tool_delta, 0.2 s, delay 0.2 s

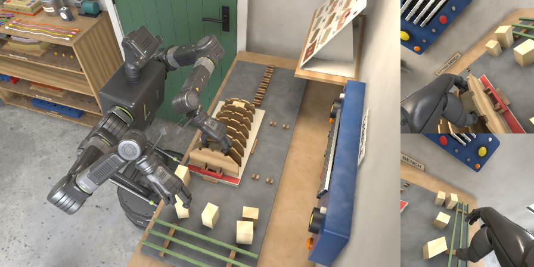R -139 855 480, 5 100 0, 77 -4 -64, 66, tips 15 6 124, 24 88 125, 7 88 125, -10 40 66, -21 39 60. L -14 927 713, 0 100 4, -93 -2 37, 56, tips 14 -11 124, 24 -82 126, 7 -81 126, -10 -43 56, -22 -42 51. Base. Camera 1071, -6 76 65, 100 8 0

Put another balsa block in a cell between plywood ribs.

R511487525501502536501t500499500i500500500m500501500r500501499l500500499 L465503452500500500507t501503500i500497500m500496500r500502509l501503506 B500500500
